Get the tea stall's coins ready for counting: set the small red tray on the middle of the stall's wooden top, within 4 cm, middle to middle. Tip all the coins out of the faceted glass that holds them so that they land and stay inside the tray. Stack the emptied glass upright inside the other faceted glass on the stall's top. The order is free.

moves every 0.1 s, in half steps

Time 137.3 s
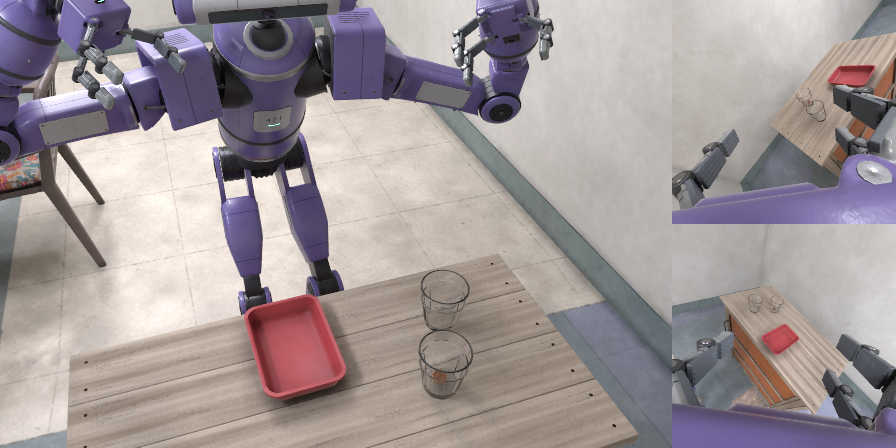C540 R422605468570551450447489416128e332643490 L568614497483537409412536531128e591672575

R500500500500500500460
R506512494500500500460
R514530482499498497460
R519550465498496495500
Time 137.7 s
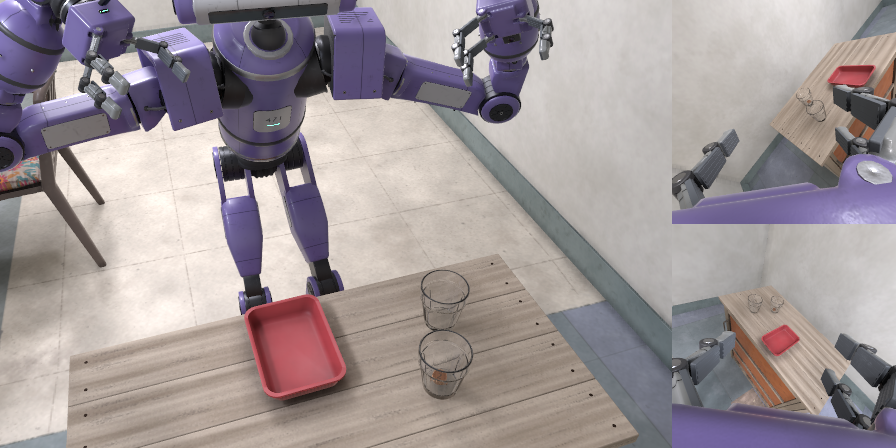C540 R424610466571550450448489415120e333646490 L568614497483537409412536531128e591672575

R519566442496494491460
R520574432494492490460
R520580432496492491460
R523584435495494493460
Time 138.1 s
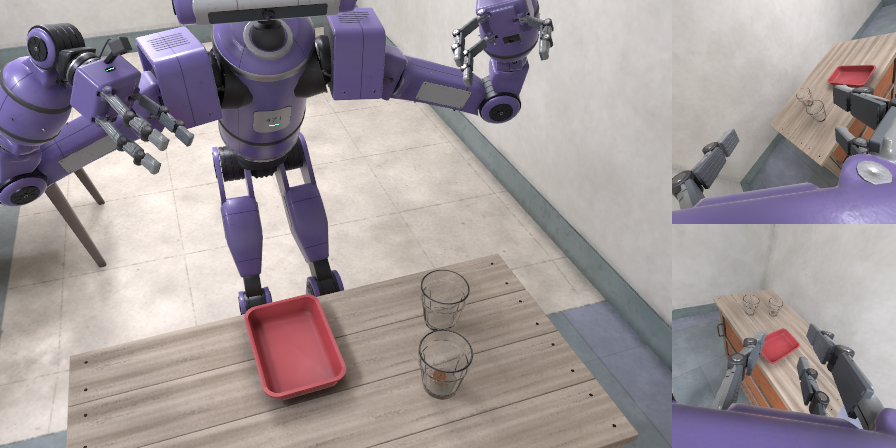C540 R429627451577543453452490413046e336667491 L568614497483537409412536531128e591672575

R526586442496494495474
R535586455495490504500
R543586471492484519500
R546578486492480528500
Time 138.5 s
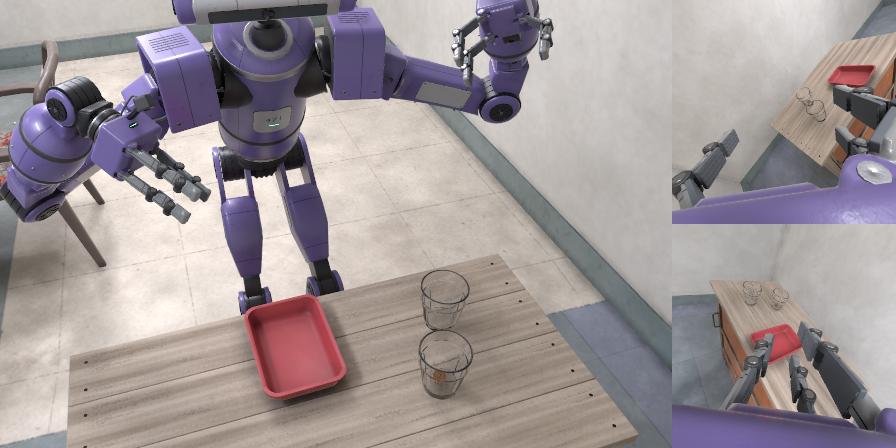C540 R438646443578547459462482409030e339680493 L568614497483537409412536531128e591672575

R544568494493478530500
R539558498494480533500
R536552501494480533500
R533548502496480534500
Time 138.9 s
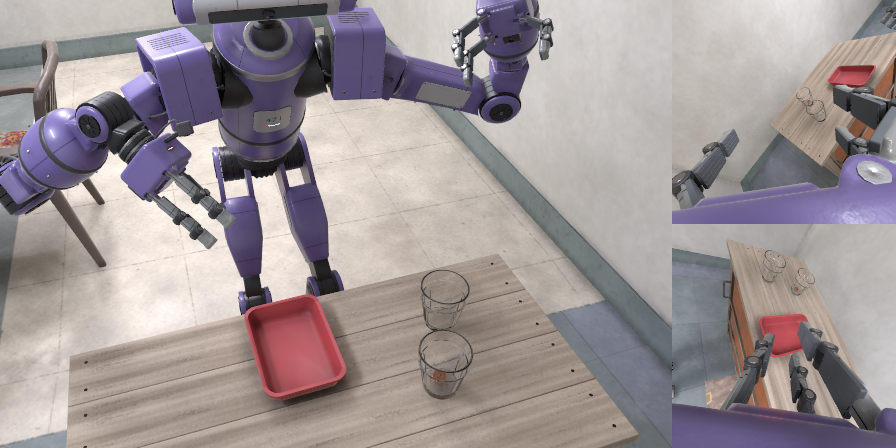C540 R446657442572561467480472406030e339671487 L568614497483537409412536531128e591672575

R532546503496482534500
R531544501496482534500e517428450
R528542499497482535500e530438443
R527542496497482535500
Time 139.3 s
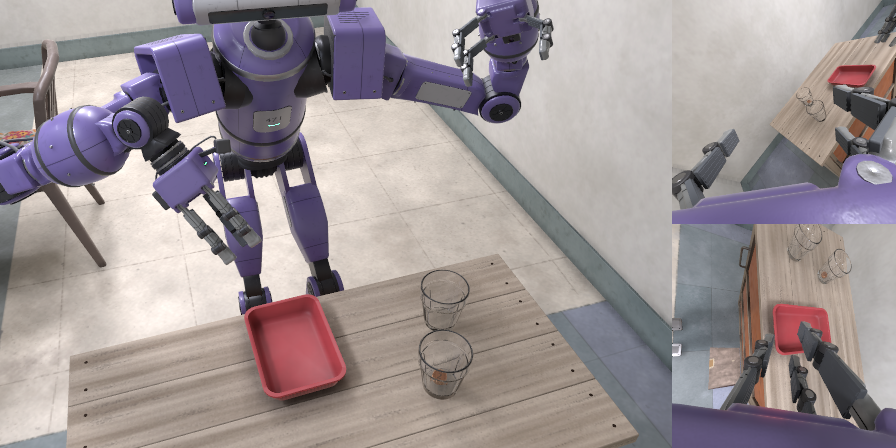C540 R453667443558577474502467406030e343656476 L568614497483537409412536531128e591672575

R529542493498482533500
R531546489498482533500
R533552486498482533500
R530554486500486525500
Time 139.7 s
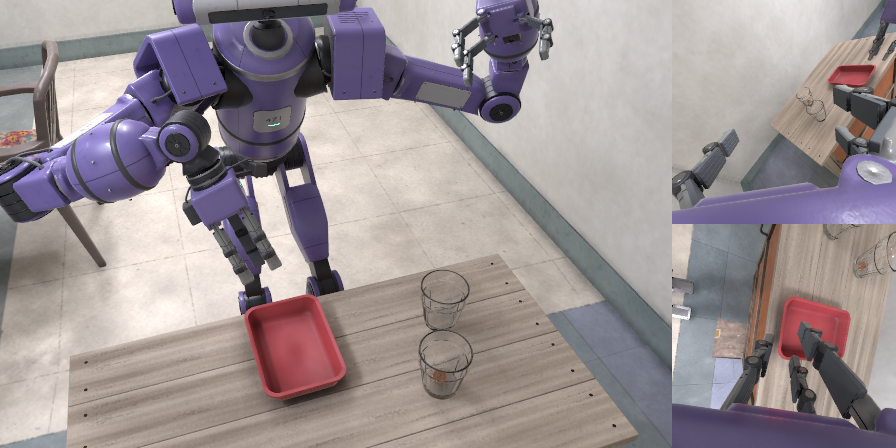C540 R460680440537591480526469408030e358654462 L568614497483537409412536531128e591672575

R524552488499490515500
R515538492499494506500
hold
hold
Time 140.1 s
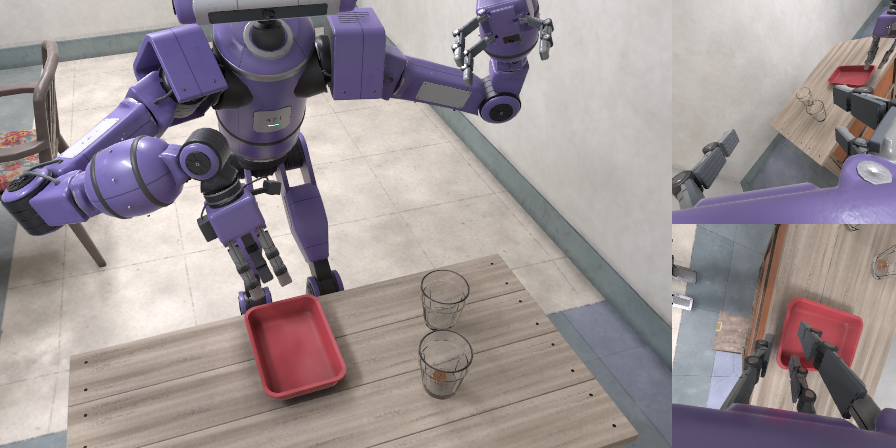C540 R463686439534592482530471409030e364658458 L568614497483537409412536531128e591672575

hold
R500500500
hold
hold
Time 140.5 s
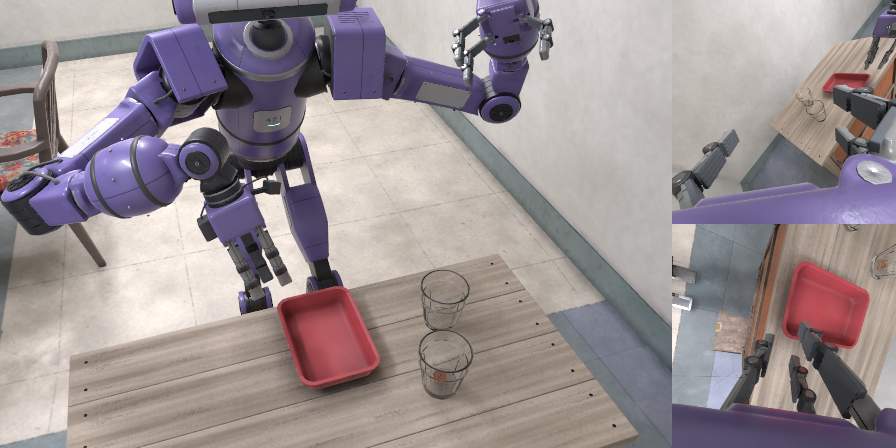C540 R463686439534592481530471409030e364658458 L568614497483537409412536531128e591672575

hold
R503500499
R519502503
R538506509
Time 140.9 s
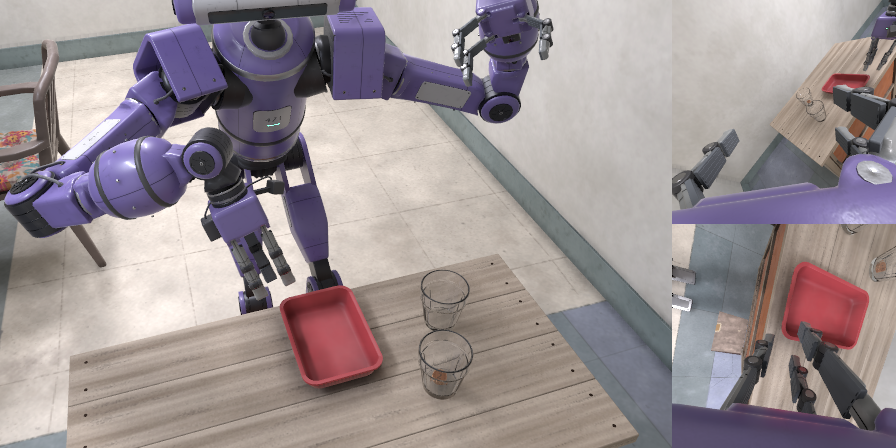C540 R466686439534592481530471409030e365659457 L568614497483537409412536531128e591672575

R552508514
R556510514500502500500
R552520509
R542532502
